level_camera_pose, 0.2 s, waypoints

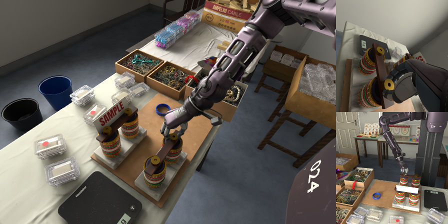R 57 519 374, 0 100 -1, -97 0 -24, 20, tips 13 22 104, 20 55 105, 5 54 105, -8 35 47, -18 34 43. Base. Camera 693, 6 73 68, 100 -8 0
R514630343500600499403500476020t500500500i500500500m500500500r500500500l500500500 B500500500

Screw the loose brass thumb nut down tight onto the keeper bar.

R515629343500600500413500550006t502513497i499494498m500494498 B500501500
